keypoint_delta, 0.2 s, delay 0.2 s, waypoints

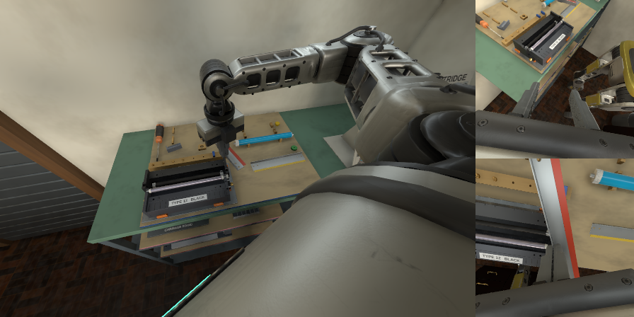R -41 355 311, 0 100 0, 82 0 58, 1. L -370 265 18, 56 70 43, 61 0 -79, 50. Base. Head -38 51. Camera 498, 0 78 63, 100 0 0

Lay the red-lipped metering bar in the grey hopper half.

R480500475512500497488500503 L499499500500500499501500500 B500500500 E503499
